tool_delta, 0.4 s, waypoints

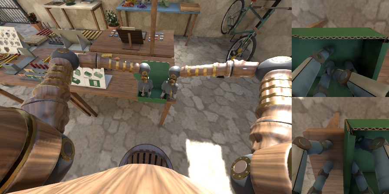R 191 716 509, 1 100 7, -62 -5 79, 60, tips 0 -39 179, 41 0 179, 1 41 179, -38 0 178. L -3 711 520, 3 100 3, -79 4 -61, 0, tips 0 -28 160, 31 -4 189, -1 -37 191, -32 -3 189. Base. Camera 1542, 0 83 56, 100 0 0

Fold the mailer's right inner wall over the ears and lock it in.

R503503500500500500457t500518492i472500488m499472488r525500489 L502506512498503498500t500498499i502498500m500504499r495516501 B500500500
